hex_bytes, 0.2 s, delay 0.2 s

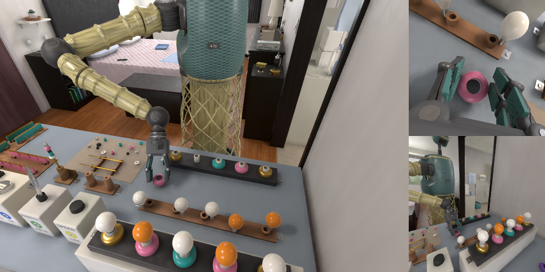R -181 612 541, 1 78 -63, -100 0 0, 53. Camera 656, 0 61 79, 100 1 0

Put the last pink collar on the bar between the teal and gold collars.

7CC65569B86480178A94E
